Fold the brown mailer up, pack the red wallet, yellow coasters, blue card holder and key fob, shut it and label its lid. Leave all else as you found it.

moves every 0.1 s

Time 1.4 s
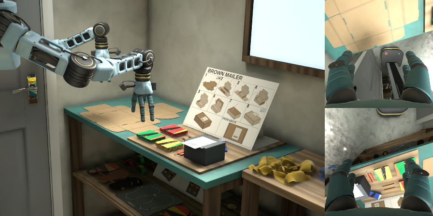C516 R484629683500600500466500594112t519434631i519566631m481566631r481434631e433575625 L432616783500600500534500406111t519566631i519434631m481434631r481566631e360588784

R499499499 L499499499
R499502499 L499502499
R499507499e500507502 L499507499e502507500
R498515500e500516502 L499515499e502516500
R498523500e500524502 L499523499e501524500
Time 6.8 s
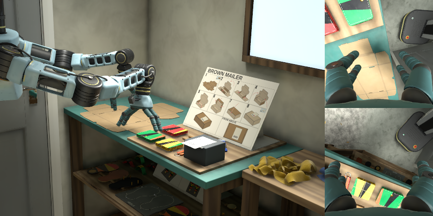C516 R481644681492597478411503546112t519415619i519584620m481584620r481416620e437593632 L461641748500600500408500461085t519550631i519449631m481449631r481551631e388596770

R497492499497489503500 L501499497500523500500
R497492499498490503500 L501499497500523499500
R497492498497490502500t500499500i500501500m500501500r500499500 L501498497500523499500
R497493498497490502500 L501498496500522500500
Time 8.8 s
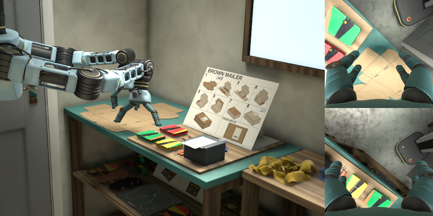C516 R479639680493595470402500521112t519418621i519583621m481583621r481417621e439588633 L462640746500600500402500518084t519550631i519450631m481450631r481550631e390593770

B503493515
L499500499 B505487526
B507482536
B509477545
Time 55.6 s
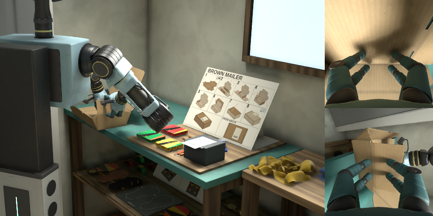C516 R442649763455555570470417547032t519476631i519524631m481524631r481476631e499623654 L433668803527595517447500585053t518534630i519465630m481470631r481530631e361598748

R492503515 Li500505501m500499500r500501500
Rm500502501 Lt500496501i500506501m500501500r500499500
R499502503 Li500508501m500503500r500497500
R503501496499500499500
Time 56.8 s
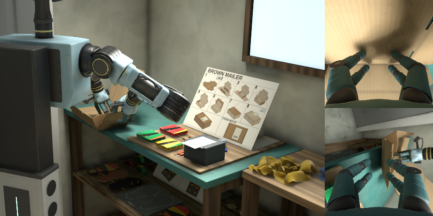C516 R459649737463571560462429560032t519476631i519524631m481525632r481476631e512608637 L433668803527595517447500585053t518534631i519465630m481470631r481530631e361598748

R506463493481500489500 L498479500t500496500
R493461515480500488500 L495459499501500498500t500497500
R484468528480500487500 L489445494501500497500t500501500i500499500m500497500r500503500e466479513
R478480537480499487500 L474453485503500495500t500503500i500496500m500495500r500505500
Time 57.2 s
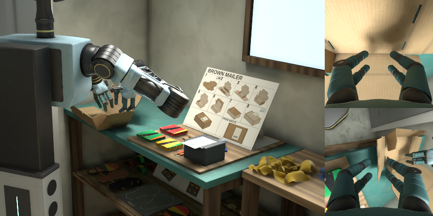C516 R458638742474587541454451574032t519476631i519524631m481525632r481476631e512609652 L432655803529594518447500585046t518532631i519469631m481469631r481531631e353594751

R475489543480499487500 L459470476505500492500
R474496546480499487500 L447488469506500489500t500504500i500495500m500495500r500505500
R474501547481500487500t500499500i500501500r500499499 L441497465507500487500
R476515541485500489500 L440503463507501487500t500504500i500496500m500496500r500504500
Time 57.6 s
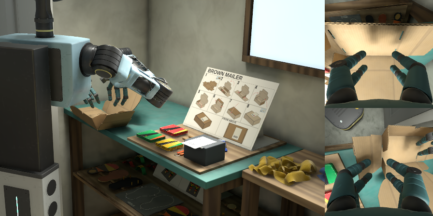C516 R450637758487597518448478582033t519475631i519524631m481525632r481476631e498609683 L414650793541587527446499584055t518536631i519464631m481464631r481536631e326593749

R480532533490500492500r500499500 L442507463507501487500
R487536522495500495500 L456517470507501488500
R493530512 L473528479506500489500
R498517505 L495535492504501492500
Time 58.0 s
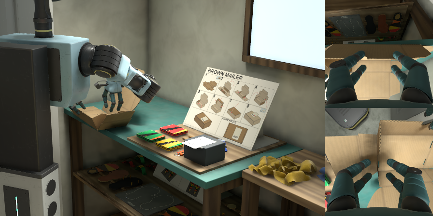C516 R445648766493599511447487584034t519475631i519525631m481525632r481475631e487607694 L400657785552578534446499584059t518538631i519462631m481462631r481538631e304594738

R500509501 L511537504
L521536511
L524535513
R500500499 L520529510499499501500
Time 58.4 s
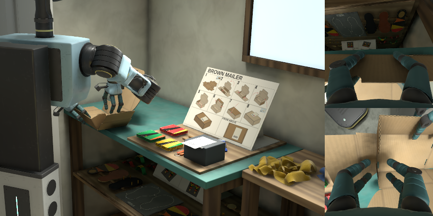C516 R445650766493599511447487584034t519475631i519525631m481525632r481475631e486608694 L407670789555577534447500585059t518538631i519462631m481462631r481538631e310600739

L514523507498499504500
L509512503495499508500
L505504501492500513500
L502502500489500518500m500500501r500500501
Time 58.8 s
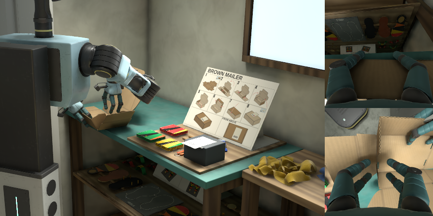C516 R445649766493599512447486584034t519475631i519525631m481525632r481475631e486608694 L410673790546584529447500585059t518538631i519462631m481463630r481539630e318602742

L502501500488500520500
L502501500487500521500
L501501500487500521500e539490515
L501501500487500521500r500499501
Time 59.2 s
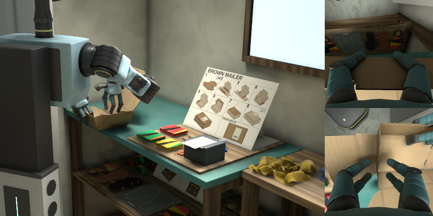C516 R445649766493599512447486584034t519475631i519525631m481525632r481475631e486608694 L410671790525596516447500585059t518538631i519462631m481462631r481538630e329599748

L501501499487500521500
L501501499488500519500r500500502
L501502498489500517500t501500501m500499502
L500503498493500512500
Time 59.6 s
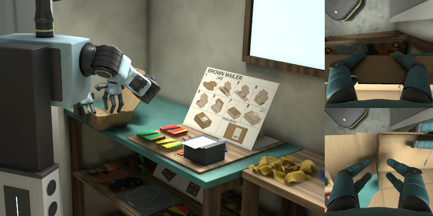C516 R445650766493599512447486584034t519475631i519525631m481525632r481475631e486608694 L411670791504600503447500585060t519538631i519462631m481463631r481538631e343596751

hold
L498505498498500503500i500499501m500498501r500499501
hold
Lt499500499
Lm500497500r500498500
hold
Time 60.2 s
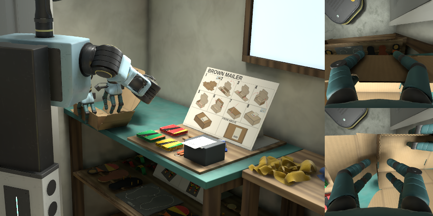C516 R445650766493599512447486584034t519475631i519525631m481525632r481475631e486608694 L411670791501600501447500585060t518538631i519462632m481463631r481539632e347596751

R500499499
R499498498 Li500500499m500497500r500498500
hold
Lm500497500
Lr500498500
Lt501500501
Lm500496501
R500501500
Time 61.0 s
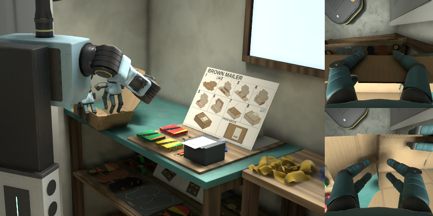C516 R445649765493599512447486584034t519475631i519525631m481525632r481475631e486608694 L411670791501600501447500585060t519538631i519462631m481462631r481538631e347596751

R502510501
R504519503i500499500m500498499r500501500 Lt499500499
R504526504t500503500i500494499m500492498r500507499
R503526504t500504500i500496500m500497500r500504500
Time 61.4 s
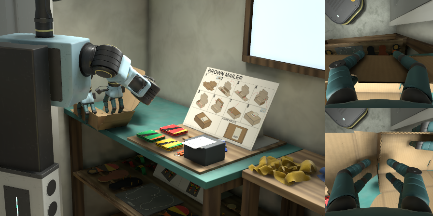C516 R446655767493599511447487584032t519475631i519524631m481523631r481476631e486609693 L411670791501600501447500585060t519538631i519462631m481462631r481538631e347596751

R502522503t500503500i500496499m500495499r500505499
R501516501i500500501m500501500r500500501
R500509500t500503499i500495499m500495499r500505499 Lr500498500
Rt500500501i500501501m500502501r500499501
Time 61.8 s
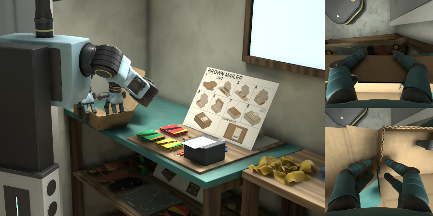C516 R446661767493599511447487584025t519479630i519520631m481519630r481480631e484611693 L410670791501600501447500585060t518538631i519462631m481462631r481538631e347596751

Rt500500501r500499500 Lt501500501i500500501
Rt500503501i500496501m500497501r500504501 Lr500497501
Rt500505500r500505500
Rt500506500m500495500r500505500 L498505497i500501500
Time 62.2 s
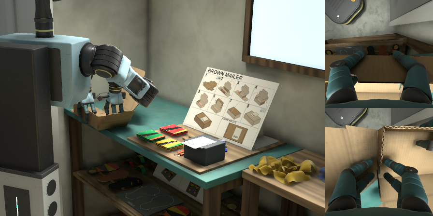C516 R446661767493599512447486584020t519482631i519517631m481518631r481483631e484611693 L410670791501600501447500585060t519538632i519461632m481462631r481538631e347596751

Rt500506500i500494500m500494500r500506500 Lt499500500
Rt500506500i500494500m500495500r500506500 Lm500495500
Rt500506500i500494500m500495500r500506500
Rt500506500i500494500m500494500r500506500 Lr500497500
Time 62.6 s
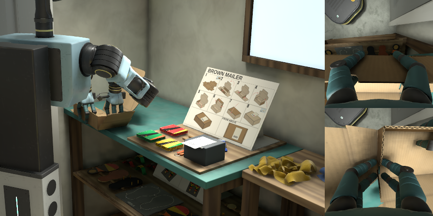C516 R446661767493599512447486584006t519489631i519511632m481512631r481489631e484611693 L410670791501600501447500585060t518538632i519462631m481462631r481538631e347596751

Rt500506500i500496500m500495500r500506500 Lt500500499
R500500500t500505500i500499500m500494500r500505500
R499503499t500502499i500494498m500496498r500504498
R498506498t500505497i500488495m500490495r500510495
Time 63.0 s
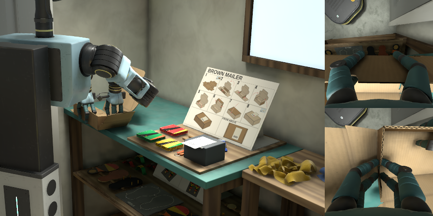C516 R446661767493599512447486584000t518494632i519510632m481509632r481492632e484611693 L410670791501600501447500585059t518538631i519462631m481462631r481538631e347596751

R496511498498501499500t500509495i500482491m500485492r500516491 Li500501499
R494515498495501497500t500509495i500482491m500484492r500516491
R493518498490500494500
R494520499486500491500r500515492
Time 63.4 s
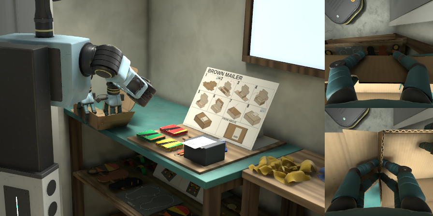C516 R445665767496600507447492585000t518495630i519508631m481508631r481494631e481611695 L410670790501600501447500585058t518538631i519463631m481462631r481538631e347596751

R496520500487500492500 Li500499500m500496501
R498520500491500494500i500484492
R500516500 Lm500496501
R501510500
